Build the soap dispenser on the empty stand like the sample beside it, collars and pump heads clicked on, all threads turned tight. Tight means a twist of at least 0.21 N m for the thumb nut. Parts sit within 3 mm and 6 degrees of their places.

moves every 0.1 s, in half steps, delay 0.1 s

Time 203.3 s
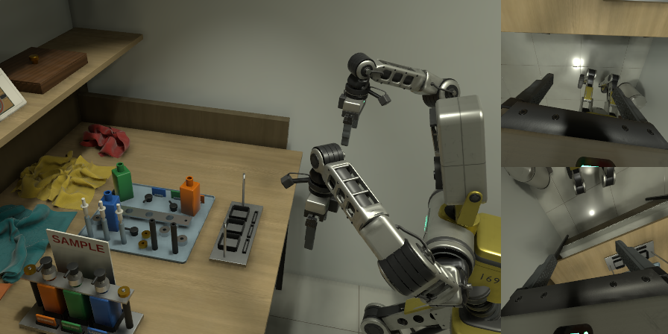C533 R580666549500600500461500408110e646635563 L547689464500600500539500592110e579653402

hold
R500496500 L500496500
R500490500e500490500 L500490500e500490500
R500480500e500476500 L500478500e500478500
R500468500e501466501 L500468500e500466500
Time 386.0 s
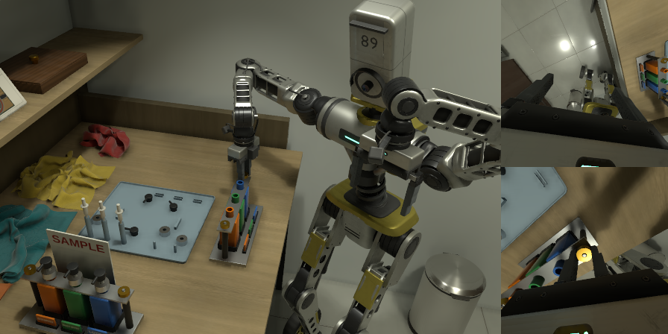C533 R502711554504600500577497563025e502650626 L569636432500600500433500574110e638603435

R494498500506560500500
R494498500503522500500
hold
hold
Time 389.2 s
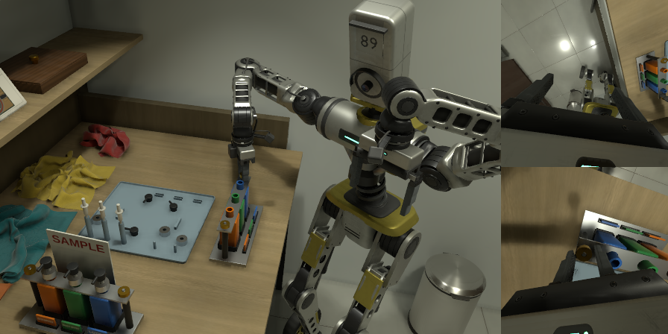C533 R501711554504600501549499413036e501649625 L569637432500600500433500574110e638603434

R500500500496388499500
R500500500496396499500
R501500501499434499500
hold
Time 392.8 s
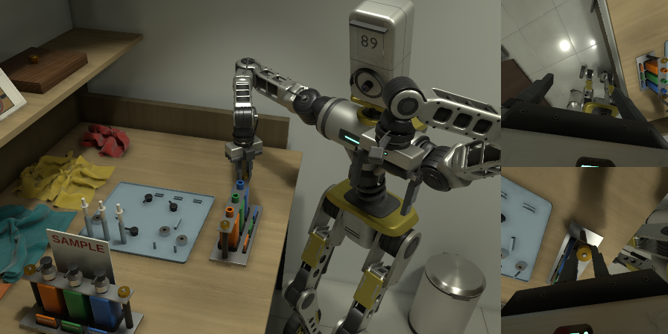C533 R502711554504600500591496541025e502649626 L569637432500600500433500574110e638603434

hold
R496498501503500500500
hold
hold
R500500500500500500500
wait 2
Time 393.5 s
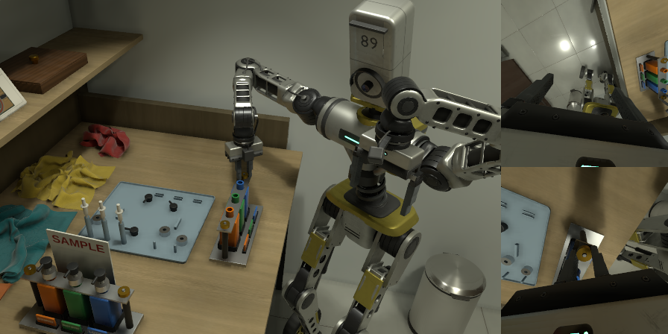C533 R502711554504600501592496540025e502649626 L569637432500600500433500574110e638603434

hold
R497500500500450500511
R496498501499404499500
R497498500497388497500
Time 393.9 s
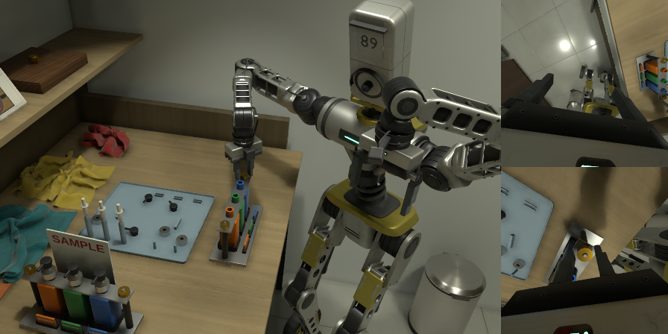C533 R501711554504600501572496569036e501649625 L569637432500600500433500574110e638603434

R500500500496388499500
R500500500496388499500
R500500500496388499500
R500500500494388497500
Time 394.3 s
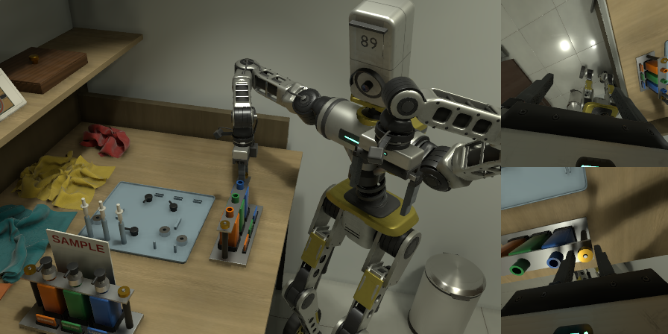C533 R501711554504600502496498600036e501650625 L569637432500600500433500574110e638603434

R500500500494388497500
R500500500496388499500
R500500500496388499500
R500500500496388499500
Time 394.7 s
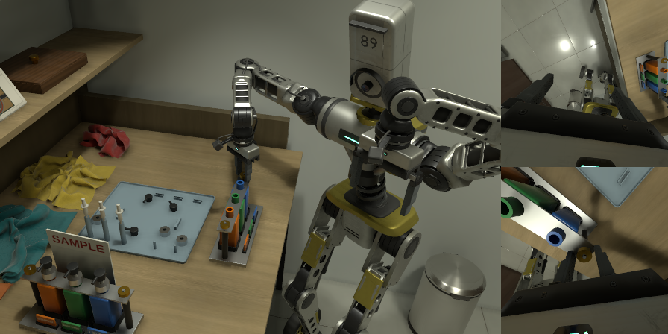C533 R501711554504600502422502563036e501649625 L569637432500600500433500574110e638603434

R500500500496388499500
R500500500496388499500
R500500500494388497500
R500500500494388497500
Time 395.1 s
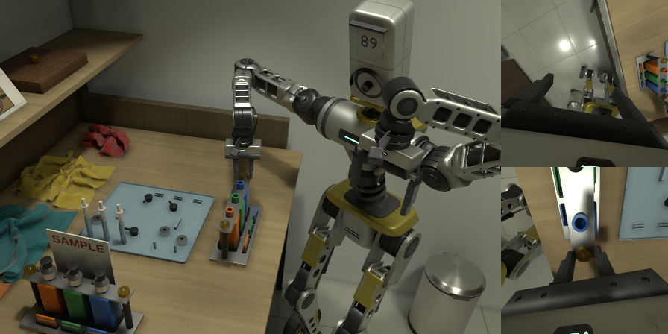C533 R501711554504600502402504483036e501649625 L569637432500600500433500574110e638603434

R500500500496388499500
R500500500496388499500
R500500500496388499500
R500500500496388499500
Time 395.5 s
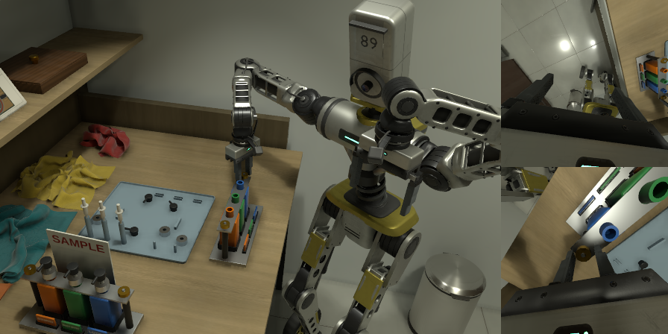C533 R501711554504600502457503410036e501649625 L569637432500600500433500574110e638603434

R500500500496388499500
R500500500494388497500
R500500500494388497500
R500500500496388499500
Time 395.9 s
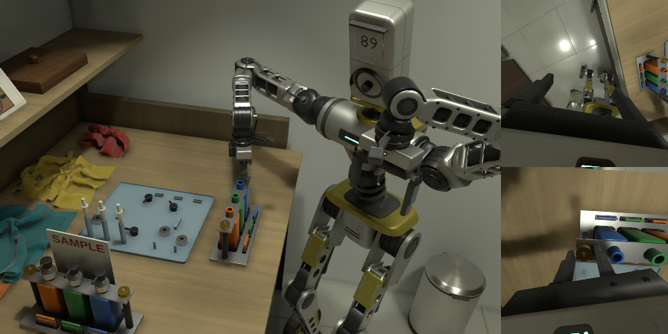C533 R501711554504600501539499408036e501648625 L569637432500600500433500574110e638603434

R500500500496388499500e497510500
R500500500496388499500
R500500500496396499500
R501500501499434499500
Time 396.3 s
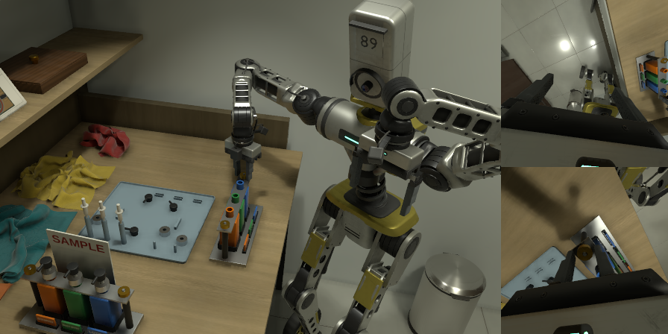C533 R501711554504600501593497462036e501650625 L569637432500600500433500574110e638603435

R500500500
hold
hold
R500500500501544501481
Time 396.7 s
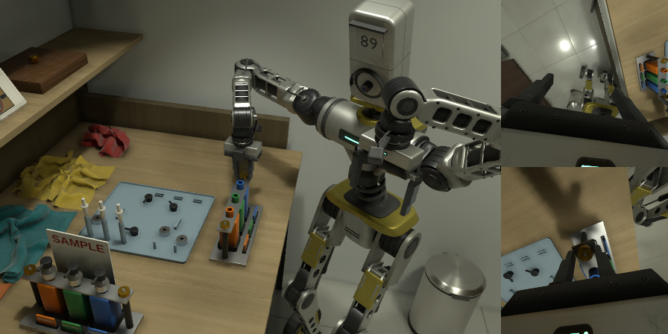C533 R501711554504600502594496466036e501650625 L569637432500600500433500574110e638603435

R500500500503588503500
R499500501504604501500
R499500501504604501500
R499500501504604501500
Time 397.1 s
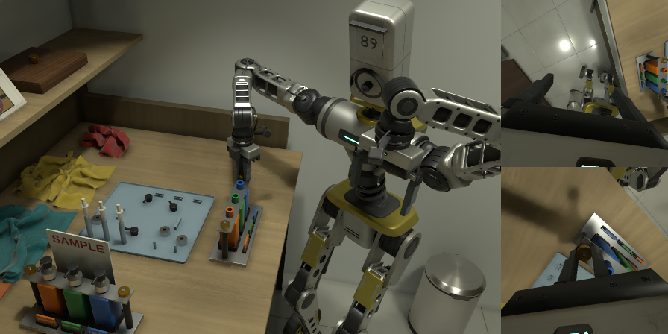C533 R501711554504600501549499413025e501649625 L569637432500600500433500574110e638603435

R500500500504604501500
R500500500507604501500
R500500500507604501500
R499498499507604501500
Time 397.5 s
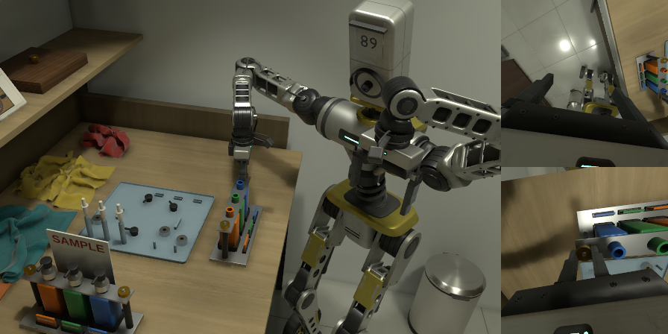C533 R501711554504600501472502404025e502649626 L569636432500600500433500574110e638603435

R500498497506604500500
R500498497506604500500
R500498497506604500500
R499498496506604500500
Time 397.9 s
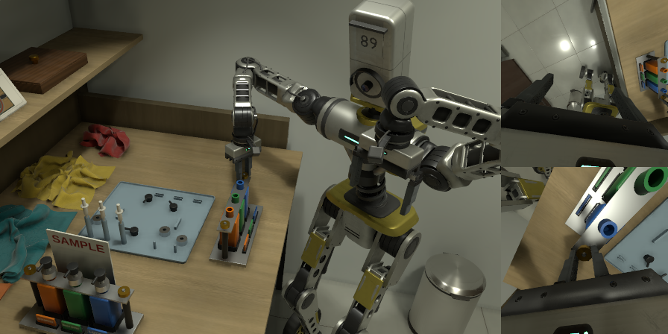C533 R501711555504600501408504461025e502648626 L569636432500600500433500574110e638603435

R499498496504604501500
R497498494504604501500
R497498494504604501500
R496498496504604501500
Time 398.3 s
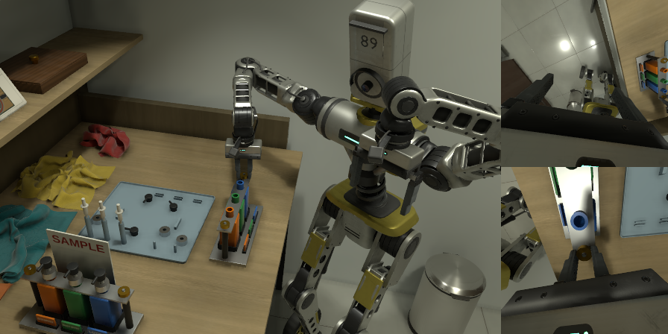C533 R502711555505600502407504537025e501649625 L569636432500600500433500574110e638603435

R496498496503604503500
R496498496504604504500
R494498497504604504500
R494498497504604504500
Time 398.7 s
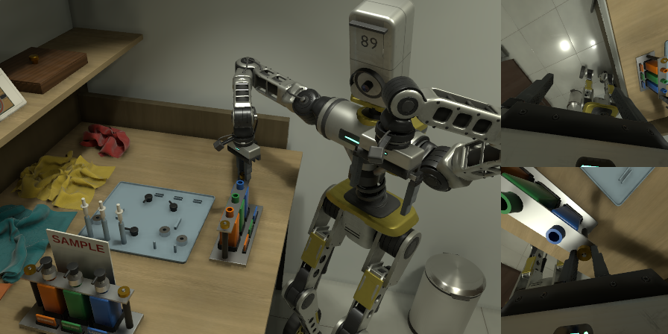C533 R502711555505600501461501592025e502648625 L569636432500600500433500574110e638603435

R494498497504604504500
R493498499506606503500
R493498499507606504500e493514499
R493498499507604504500
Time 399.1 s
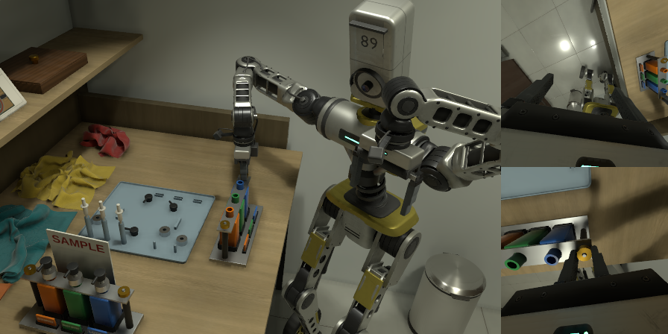C533 R502711554504600501537498593025e502649626 L569636432500600500433500574110e638603435

R493498499506600503500
R500500500499466499500
hold
hold
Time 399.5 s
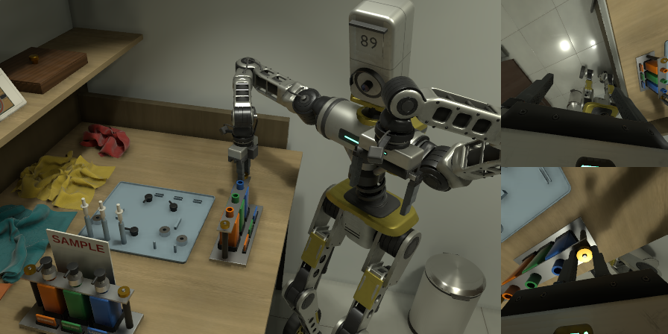C533 R502711554505600501532498595025e502649626 L569637432500600500433500574110e638603434

hold
hold
R499500499501516499500
R499500499501530499500
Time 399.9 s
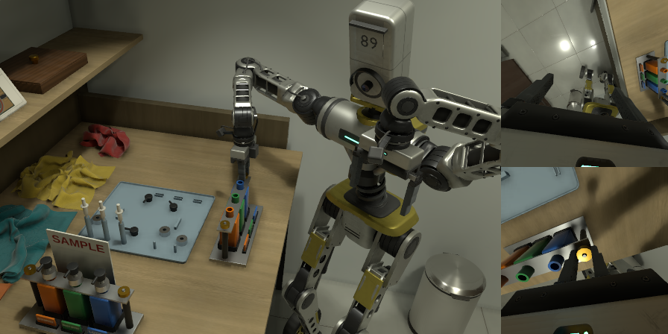C533 R502711554505600501535498594025e502649626 L569637432500600500433500574110e638603434

R499500499503526500500
hold
R500500497500508500500
hold
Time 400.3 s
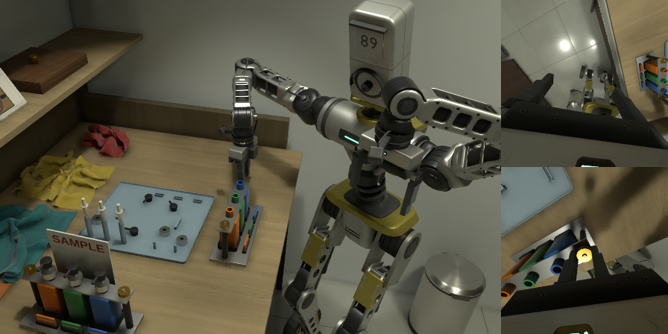C533 R502711554505600501544497590026e502649626 L569636432500600500433500574110e638603434

hold
R500500497500504500510
hold
hold
hold
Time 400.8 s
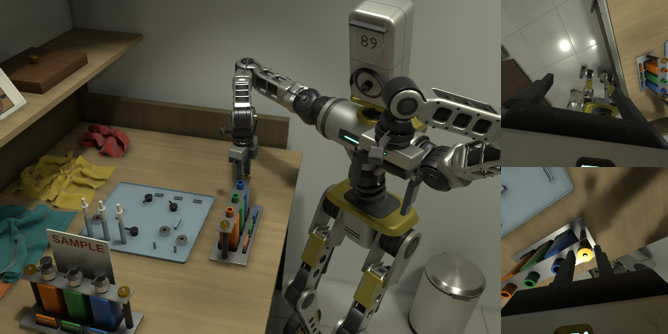C533 R502711554505600501545497589036e501649625 L569637431500600500433500574110e638603434

hold
hold
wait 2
R499488501
R499474501
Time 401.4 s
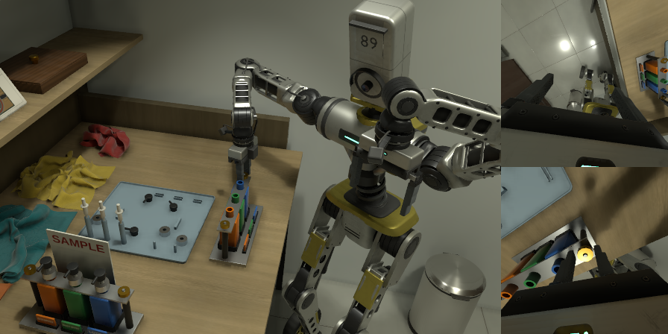C533 R502711554505600501546497589036e502649625 L569637432500600500433500574110e638603434

R496458499
R489448494500496503500
R470446485501490504500
R449452475503486506496
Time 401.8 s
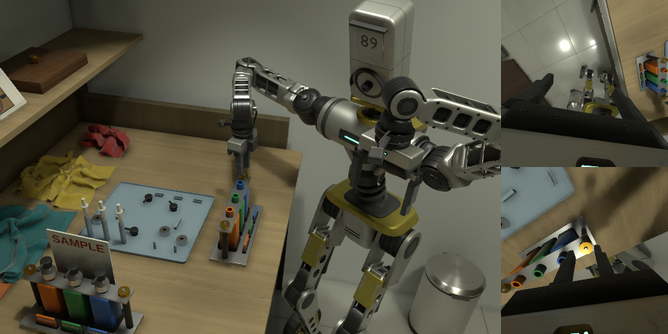C533 R499701553503600501544498590036e500651624 L569637432500600500433500574110e638603434

R425470462504480510500
R406488453504474513500
R395500447503470514500
R391504446502470516495e463532432
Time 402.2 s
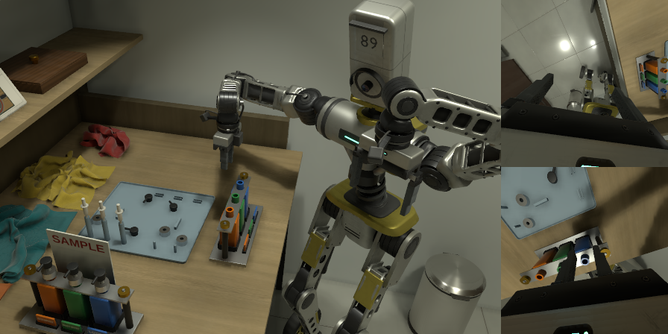C533 R482695544496600503528498596032e489662610 L569637432500600500433500574110e638603435

R389508444502470516500e468510441
R386508444502468518497e471502438
R385508443502468518500e476508439
R386508441499468518500e480510441
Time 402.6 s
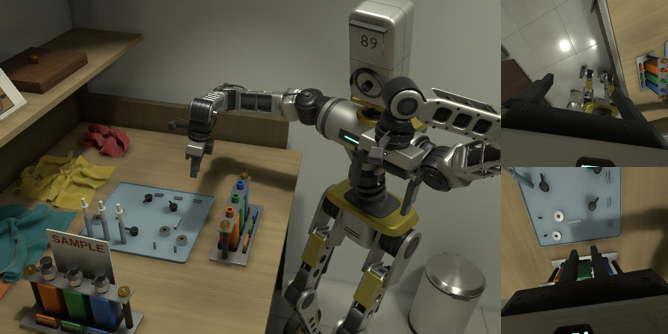C533 R455697531483599502503498600024e482665596 L569637432500600500433500574110e638603435

R386508441497468517500e483506441
R386506441497468517500e484498439
R386506441496468518500e487496439
R391508443494470517497e490498436
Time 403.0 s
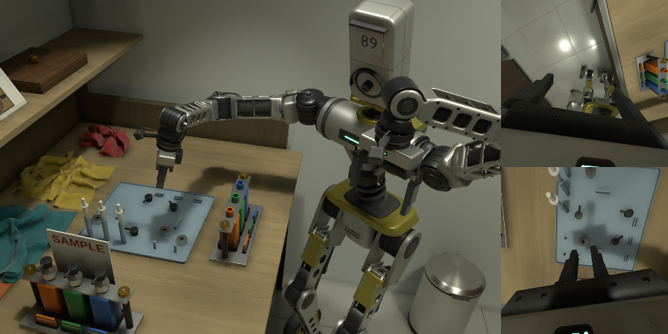C533 R433698519474596496482499598024e479665582 L569637432500600500433500574110e638603435

R405510451494474514500
R419512460496478513497
R442512471497484511500
R462512482497488509500
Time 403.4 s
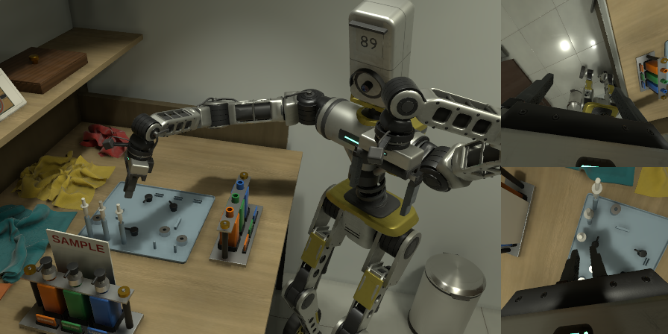C533 R414700508467594487463500593021e477664569 L569637432500600500433500574110e638603435

R477510492
R491508497
R499504499
hold
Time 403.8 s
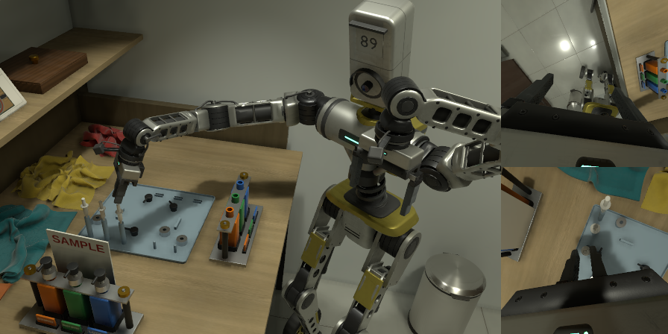C533 R411702507466593485461500592021e478664568 L569637432500600500433500574110e638603435

hold
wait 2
R499508499
R499516499
R499532499
